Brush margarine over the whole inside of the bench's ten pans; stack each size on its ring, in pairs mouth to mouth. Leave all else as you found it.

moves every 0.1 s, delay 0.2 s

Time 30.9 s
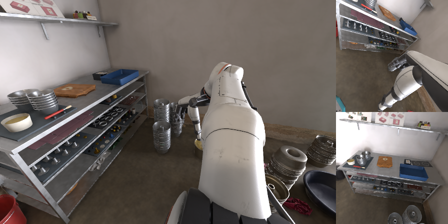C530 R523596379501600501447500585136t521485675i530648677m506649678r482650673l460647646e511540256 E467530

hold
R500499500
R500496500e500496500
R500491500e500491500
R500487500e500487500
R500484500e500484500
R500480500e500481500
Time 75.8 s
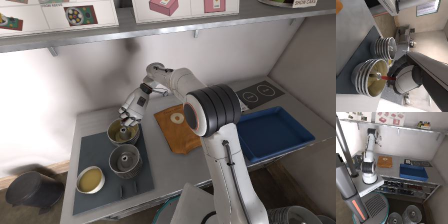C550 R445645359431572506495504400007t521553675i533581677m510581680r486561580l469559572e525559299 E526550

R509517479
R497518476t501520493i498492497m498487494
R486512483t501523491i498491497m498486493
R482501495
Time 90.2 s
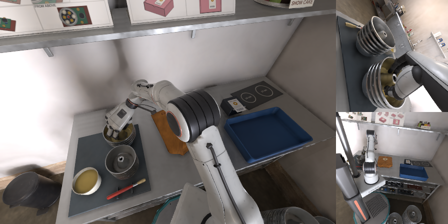C550 R432669355465593512444489418045t521530676i534598678m509594678r486558593l469555584e515563299 E526550

Rt503529492i498485496m499487495r500500496
Rt505529492i498482495m500486495r500500496l501501496
R501497499r500500496
R501485499r500501496l501501497
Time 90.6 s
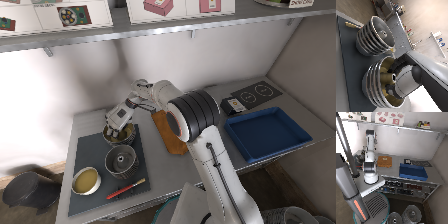C550 R432669355465593512444489418036t520536676i534595678m508592677r486558590l470556581e515563299 E526550

R501472499r500501496l500501497
R502462500500501500500
R505462503500502500500t504524494m499493498r499501496l500501497
R514467513500505500500t504527493i496482495m499492497l500501497
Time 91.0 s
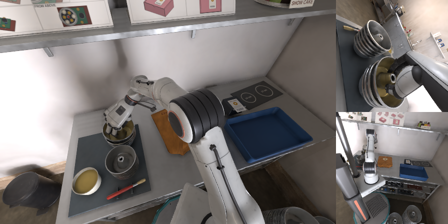C550 R432661355465593512444490418032t521537676i535594678m509587676r486558584l470558576e516561297 E526550

R525475523499508499500r499501497
R538483533499512498500r500502498
R547489540499515497500i497480494
R553495542499516497500
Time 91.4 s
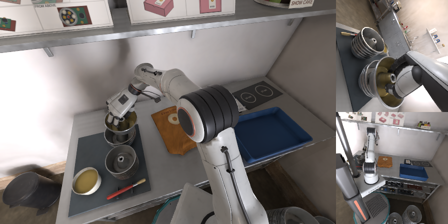C550 R440649363468593515436490424032t521538676i534595678m508587676r486559580l469559573e521556295 E526550

R555498543499517497500
R555501541499518497500
R556504541500519496500
R556508541500519496500
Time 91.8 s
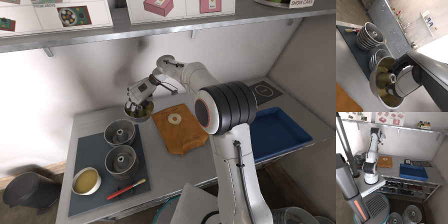C550 R461647379474595519421491440032t522538676i534595678m508587676r486560580l469559573e530555298 E526550

R555512541500518496500
R555516540500518496500
R554518539500518496500t503526492m501493497
R554519537501518496500
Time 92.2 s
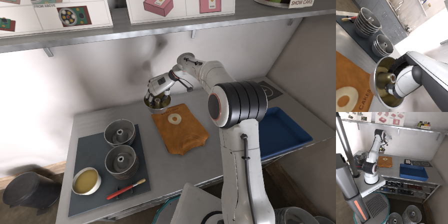C550 R488652400486596523406494467032t522538676i534595678m508587676r486560580l469559573e539558303 E526550

R554520537501519496500
R555520537501519496500
R557519537502518496500
R558515535503518497500
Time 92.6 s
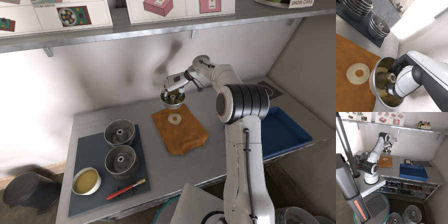C550 R510659414496597523400498491032t522538676i534594678m509587676r486560580l469559573e547565309 E526550

R559511533504519497500
R561506531504519497500
R563501529504519497500
R565496527504519497500
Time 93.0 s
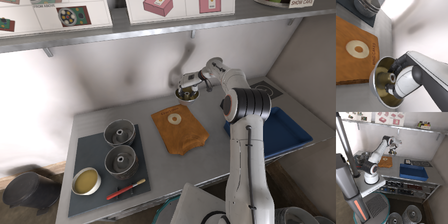C550 R539667432507597524402502522032t522538676i534595678m509587676r486560580l469559573e556573315 E526550

R565492524505518497500
R566488520505518498500t502526493m500494498
R567484517505519498500
R567482513505519498500
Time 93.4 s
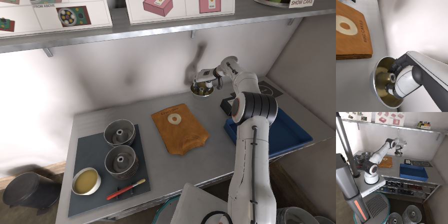C550 R568666443517595525412503548032t522538676i534595678m509588676r486560580l469559573e565579316 E526550

R567481510505518499500
R568483506505518499500
R568486503505519499500
R569490500505520499500
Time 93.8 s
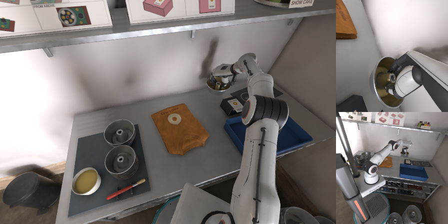C550 R597659448524594524429500570032t521538676i534594678m509588677r486560580l469559573e574583316 E526550

R570495497504520500500
R569504493503519500500
R569511491503519500500
R565520488503519500500
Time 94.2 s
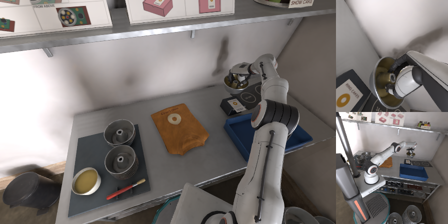C550 R628656447530593521453495588032t521538676i534594678m509588677r486560580l469559573e583586314 E526550

R562527487503519500500
R552529487503517500500
R544529487502514499500
R533523489502510499500
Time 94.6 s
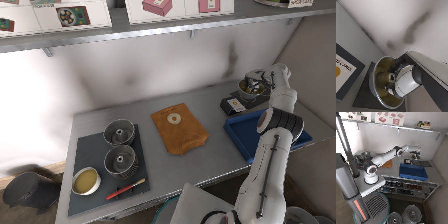C550 R653664442533593516476492597032t521538676i534594678m509588677r486560580l469559573e592595312 E526550

R521517492501507499500
R511508495501504499500
Rt504526492i497479493m500494498
hold
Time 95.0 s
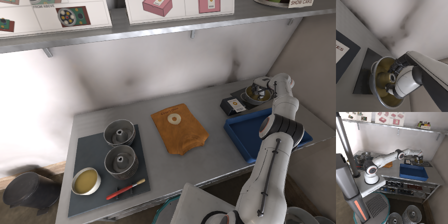C550 R669675437534593512493490599032t521538676i534594678m509588677r486560580l469559573e597602311 E526550

hold
R498499499500500499500
hold
R499498499
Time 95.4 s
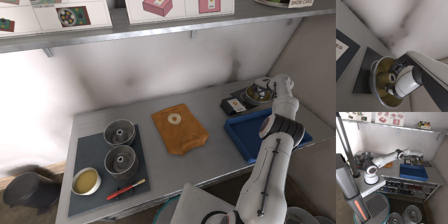C550 R669676437535593512493489599032t521538676i534594678m509588677r486560580l469559573e597602311 E526550

hold
hold
hold
hold
hold
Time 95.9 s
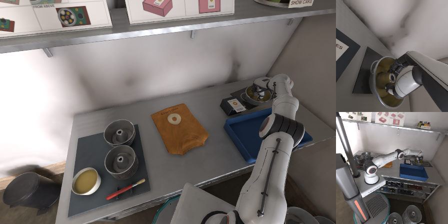C550 R669676437535593512493490599032t521538676i534594678m509588677r486560580l469559573e597602311 E526550

R498499498
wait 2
R499498499
Rm500495498
R500501499499501501500
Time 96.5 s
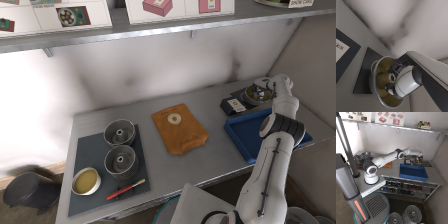C550 R669676437535593512493490599032t521538676i534594678m509588677r486560580l469559573e596601311 E526550

R502504500498503502500
R503508500498505502500
R503509500499505502500
R502508499
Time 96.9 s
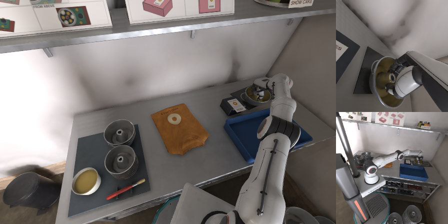C550 R669677437534594509497491600032t521538676i534594678m509588677r486560580l469559573e597605312 E526550

R501507498500501500500
R500505498
R499505499
R499505499
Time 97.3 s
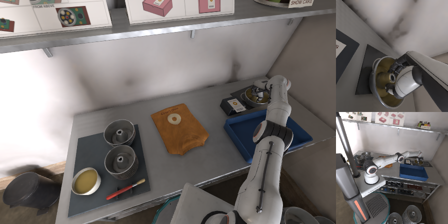C550 R670681437533594507500492600032t521538676i534594678m509588677r486560580l469559573e597614313 E526550

hold
hold
Rt504519495i497483495m500496499
Rt501506499i499494499m500498500
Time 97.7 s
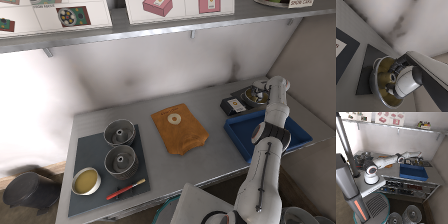C550 R670682437533594507501492600032t520539675i534595678m509589677r486560580l469559573e597616313 E526550

Rt500499500i500501500m500501500
Rt500499500i500501500
Rt500499500i500502500m500502500
Rt500498500i500502500m500503500
Rt501495500i500505500m500508500r500499502l500499502
Rt502490500i500509499m500514500r500496504l500498505
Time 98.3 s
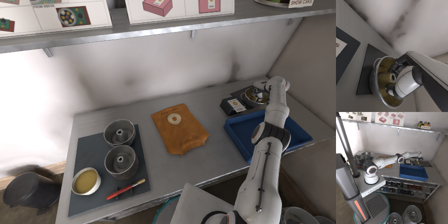C550 R670683437533594507500492600037t520536676i534598678m509591677r486560580l469559573e597616313 E526550

R499499498t501492500i500507499m500511500r500498508
Rt501497501i500503500r500499506l501498507
R499496498r500500504l501499506
R499484498r500500503l501499506
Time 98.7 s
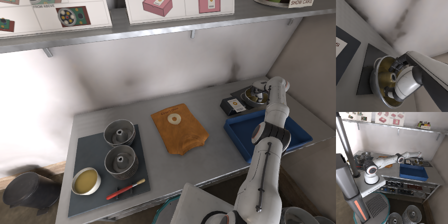C550 R670683437533594507500492600057t521527676i534606678m509604677r486557586l469557577e597616313 E526550

R498472498r500500503l500500503
R489464500498497499500r500500503
R477468502496494498500r500500503
R462475505494490497500r500500503
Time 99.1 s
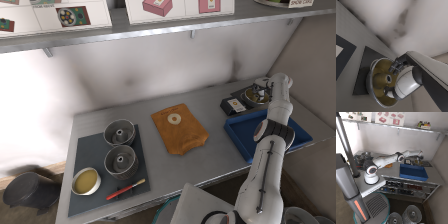C550 R670675437533594507500492600056t521527677i534605678m509605677r486557591l469556584e597612313 E526550

R450481505492486496500
R439486503490483494500
R435486498489481493500
R432487493488478493500
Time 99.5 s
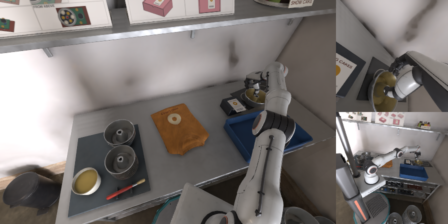C550 R656666440536593505485501599056t521528677i534605678m509605677r486557594l469556584e591601315 E526550

R433489488487477493500
R437493483485476493500
R445496480485476493500
R454500478484476493500
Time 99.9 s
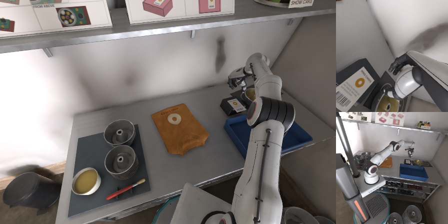C550 R628661438546589502457521588056t521528677i534605678m509605677r486557594l469556584e578584314 E526550

R462503477483476493500
R470506478483477493500
R477508479482478493500
R482510480481478493500
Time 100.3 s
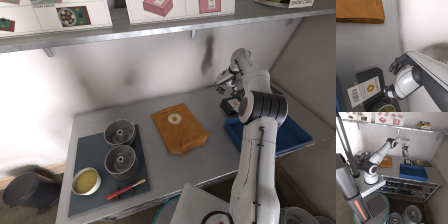C550 R607660430557582502433545559056t521528677i534605678m509605677r486557594l469556584e569577314 E526550

R486512480481478493500
R488513480481478494500
R489512481480478494500
R488512482480478493500
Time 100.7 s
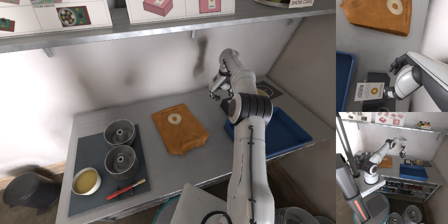C550 R598665421566575502425565515056t521528677i534605678m509605677r486557594l469556584e564581318 E526550

R486511483481479493500
R481509482480479494500
R477507483480479494500
R470506483480479494500
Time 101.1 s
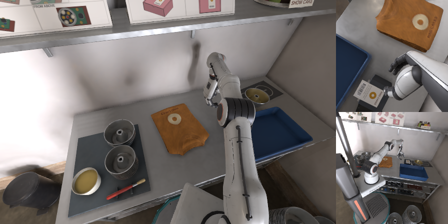C550 R592669414572569505435570471056t521528677i534605678m509605677r486557594l469556584e558591323 E526550

R462504482480479494500
R453501481481479495500
R446499478481478495500
R460498483487485496500
